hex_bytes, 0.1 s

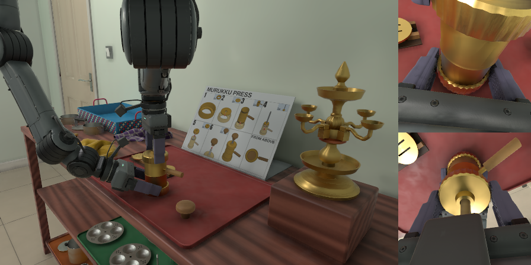R -123 279 733, 0 100 0, 42 0 -91, 73. L -126 373 732, 88 42 23, 25 0 -97, 73. Base. Camera 401, 0 28 96, 100 -1 0

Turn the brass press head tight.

8008008008007FE95156880080080080080080053D800800800
